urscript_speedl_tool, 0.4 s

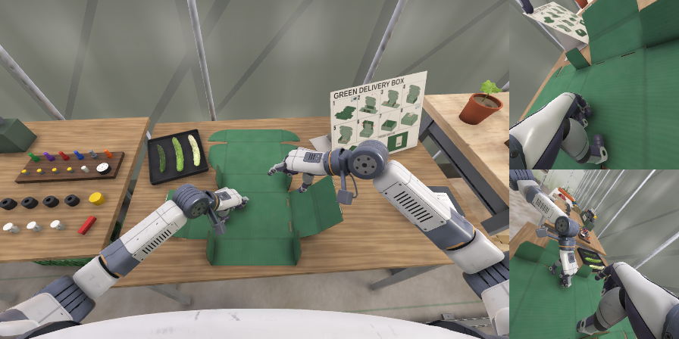R 89 506 347, -28 95 12, -87 -30 38, 57, tips 15 -3 125, 15 96 126, 6 43 74, -10 40 66, -21 39 60. L -73 691 337, 1 100 2, -77 2 -64, 24, tips 18 -20 107, 16 -75 107, 6 -44 74, -10 -40 66, -22 -39 60. Base. Head 0 53. Camera 1491, 0 79 61, 100 0 0

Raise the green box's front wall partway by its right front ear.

speedl(in_tool([0.074, -0.059, 0.001, 0.18, 0.06, -0.24]), a=5) # right
rq_move(172) # right
set_thumb([0.000, 0.033, -0.001]) # right
set_index([0.000, -0.039, 0.000]) # right
set_middle([0.000, 0.000, 0.000]) # right
set_ring([0.000, 0.000, 0.000]) # right
set_little([0.000, 0.000, 0.000]) # right
speedl(in_tool([0.074, -0.088, -0.007, 0.00, 0.00, 0.00]), a=5) # left
rq_move(190) # left
set_thumb([-0.011, 0.003, -0.005]) # left
set_index([0.000, 0.000, 0.000]) # left
set_middle([0.000, 0.000, 0.000]) # left
set_ring([0.000, 0.000, 0.000]) # left
set_little([0.000, 0.000, 0.000]) # left
set_base([0.000, 0.000, 0.000])
set_head([0.00, 0.00])
